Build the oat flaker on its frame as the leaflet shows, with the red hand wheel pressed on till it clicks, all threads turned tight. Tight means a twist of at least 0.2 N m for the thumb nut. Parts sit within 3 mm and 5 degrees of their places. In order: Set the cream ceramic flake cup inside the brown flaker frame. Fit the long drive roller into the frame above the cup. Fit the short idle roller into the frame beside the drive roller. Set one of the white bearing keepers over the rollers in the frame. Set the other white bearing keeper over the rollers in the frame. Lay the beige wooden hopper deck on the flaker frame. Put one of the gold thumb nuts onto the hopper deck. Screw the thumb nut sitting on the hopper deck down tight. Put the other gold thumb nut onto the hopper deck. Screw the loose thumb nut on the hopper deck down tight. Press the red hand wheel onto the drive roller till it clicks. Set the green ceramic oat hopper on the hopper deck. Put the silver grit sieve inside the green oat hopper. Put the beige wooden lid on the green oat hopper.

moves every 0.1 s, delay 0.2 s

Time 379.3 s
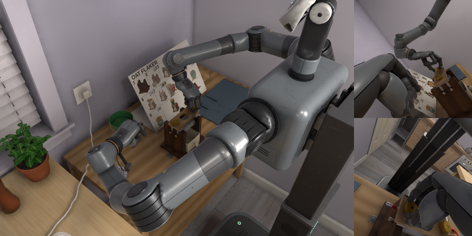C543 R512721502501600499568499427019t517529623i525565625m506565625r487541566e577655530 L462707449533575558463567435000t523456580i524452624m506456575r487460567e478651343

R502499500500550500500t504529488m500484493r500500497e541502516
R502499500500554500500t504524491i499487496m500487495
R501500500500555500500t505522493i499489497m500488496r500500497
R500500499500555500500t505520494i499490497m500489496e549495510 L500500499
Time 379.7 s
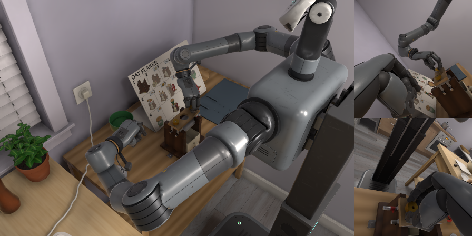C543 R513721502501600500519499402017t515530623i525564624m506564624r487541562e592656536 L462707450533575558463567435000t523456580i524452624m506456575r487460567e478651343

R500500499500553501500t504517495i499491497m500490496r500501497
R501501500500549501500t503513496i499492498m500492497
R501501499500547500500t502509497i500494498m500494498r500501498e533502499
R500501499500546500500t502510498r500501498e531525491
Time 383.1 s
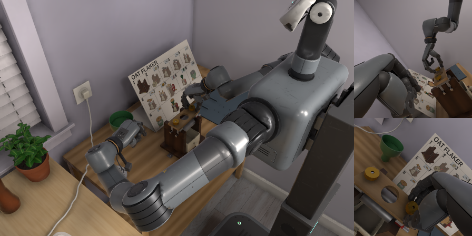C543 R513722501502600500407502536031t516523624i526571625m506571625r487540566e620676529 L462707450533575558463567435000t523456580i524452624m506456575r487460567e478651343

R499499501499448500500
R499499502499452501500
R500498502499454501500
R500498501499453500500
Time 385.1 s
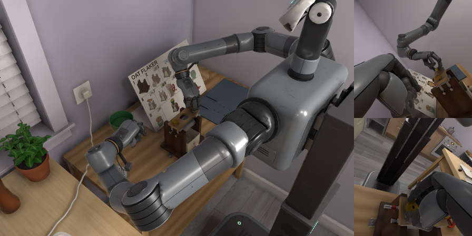C543 R512721502501600500526500404017t516531623i525565624m506565624r487540562e590657535 L462707450533574558463567435000t523456580i524452624m506456575r487460567e478651343

R500500499500553500500t505524491i499487496m500488495r500501497
R500500499500550500500t504519494i499489497m500490497
R500501500500547501500t504516495i499491497m500492497r500501498
R500501499500546501500t503514496i499492498r500501498e531512495
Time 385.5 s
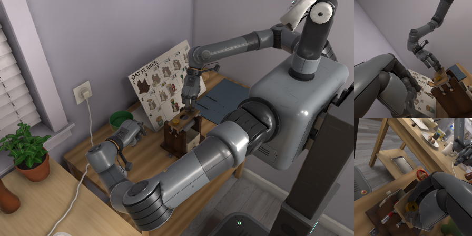C543 R513721501502600500449501414018t516531623i525565624m506565624r487541559e610655538 L462707449533574558463567435000t523456580i524452624m506456575r487460567e478651343

R500501499500546500500t503514496m500493498
R500501499500547500500t503518494i499490497m500492497r500501499e519533486
R500501499500550500500t503522492i499488496m500489496 L500500501
R499501499500552500500t503523492i499487496
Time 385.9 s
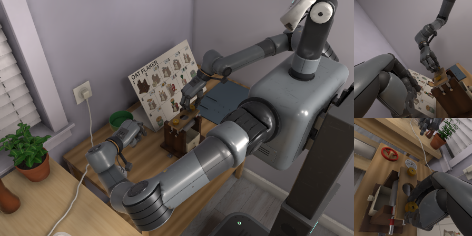C543 R513721501502600500406501467019t517530623i525565625m506565624r486542556e621664535 L462707449533575558463567435000t523456580i524452624m506456575r487460567e478651343

R499501500501554500500t504524491m500488495
R499501500501555500500i499487496
R499501501501556499500e463535475
R499500501501547499500e461522482
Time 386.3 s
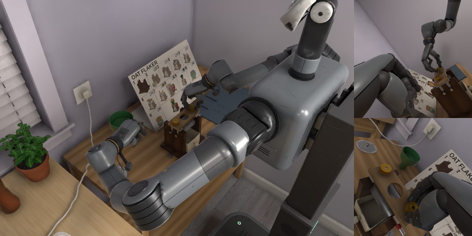C543 R512721501501600499410501543018t516530623i525564624m506565624r486543556e617682525 L462707450533575558463567435000t523456580i524452624m506456575r487460567e478651343

R500500500501526499500t504523492i499488496m500489496
hold
Rt504521493i499490497m500490496
Rt504520494m500491497
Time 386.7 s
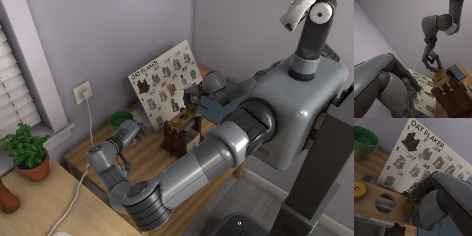C543 R512721501500600499444501583018t516530623i525564624m506565624r486543556e607688520 L462707450533575558463567435000t523456580i524452624m506456575r487460567e478651343

R500500500t502512497i499494498m500494498 L500500499
Rt500502500i500499500m500499500
Rt500499500i500501500m500501500
Ri500501500m500502500
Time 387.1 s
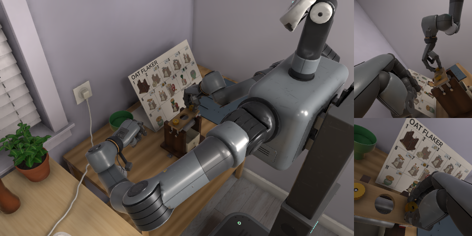C543 R512721501501600499444501583019t517529623i525564624m506565624r486543556e606688520 L462707449533575558463567435000t523456580i524452624m506456575r487460567e478651343

Rt500499500i500502500m500502500
Rt500498500i500502500m500502500
Rt500496500i500504500m500504500
Ri500503500m500502500
Rr500498504
Rr500499505
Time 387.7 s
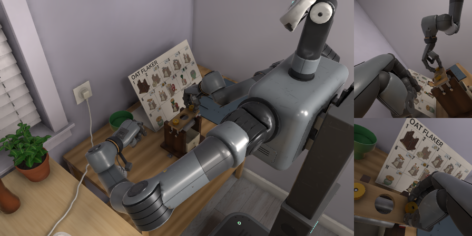C543 R512721501501600499444501583028t516525623i526569625m506570624r486543556e606688520 L462707450533575558463567435000t523456580i524452624m506456575r487460567e478651343

Rm500501500r500500506
Rr500499506
R500500500500491500500r500499505
R500500500500470499500
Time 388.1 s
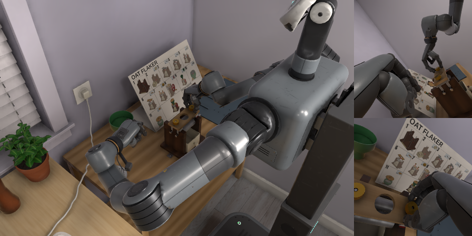C543 R512721501501600499444501583030t516524623i526570625m506570625r487542562e606688520 L462707450533575558463567435000t523456580i524452624m506456575r487460567e478651343

R502500501500453499500r500500502e533468526
R503499501500446500500
R502499501499445501500 L501499501
R501499501499445501500
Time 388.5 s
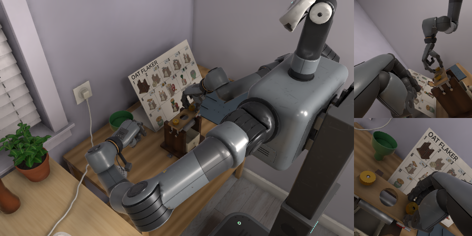C543 R512722501503600500412503547030t516524623i526570625m506571625r487541566e617677529 L462707449533574558463567435000t523456580i524452624m506456575r487460567e478651343

R500499501499447500500
R499499501499450500500 L499501499
R499498502498453500500
R500498502498454500500
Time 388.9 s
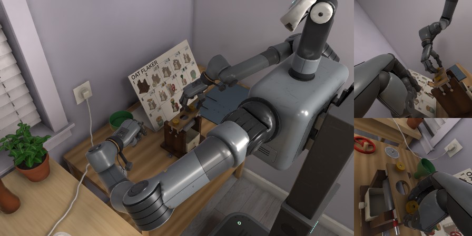C543 R513722501502600501405503468030t516524623i526570625m506571625r487541567e618659537 L462707450533575558463567435000t523456580i524452624m506456575r487460567e478651343

R500498501499453500500
R499498500499450500500
R499498500499446500500
R498499499499445500500
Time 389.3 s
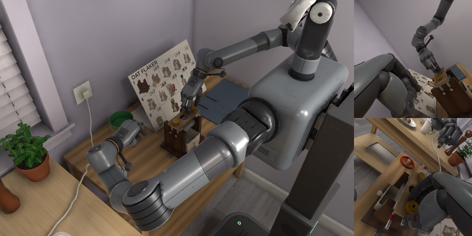C543 R513721502501600501448501415030t516524623i526570625m506571625r487541567e606655538 L462707450533575558463567435000t523456580i524452624m506456575r487460567e478651343

R498499500499445499500i500499500
R499499500500444499500t500505500i500495500m500495500e450497485
R499499500500444499500
R499499500500459499500i500495500m500495500
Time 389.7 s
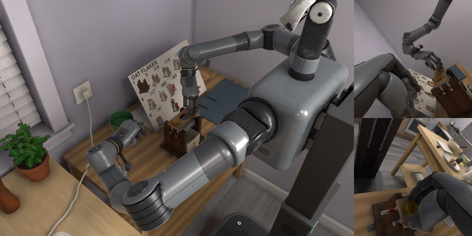C543 R512721502500600499527499404030t516524623i526569625m506571625r487541567e585656534 L462707450533575558463567435000t523456580i524452624m506456575r487460567e478651343

R500499500500481499500t501500500i500499500m500499500
Rt502514496i499491497m500493497r500500498 L501499501
Rt504531487i499483494m500486493r500500497
R501500501501514500500t505540480i498478491m500481490
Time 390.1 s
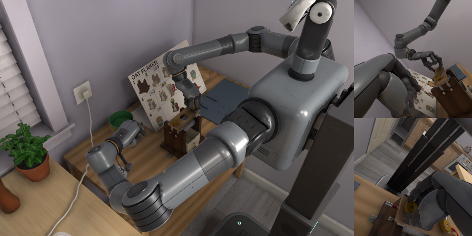C543 R512721502501600499568498427023t517527624i525567625m506566625r487541567e577656530 L462707449533574558463567435000t523456580i524452624m506456575r487460567e478651343

R501500500501537500500t505538481i498480492m500482491r500500497e528500513
R502499500500551500500t506538481i498478491m500481491r500500497
R502499499500555500500t506536482i498479492m500482492r500500497
R502500499500555500500t506533485i498481493m500484493r500500497
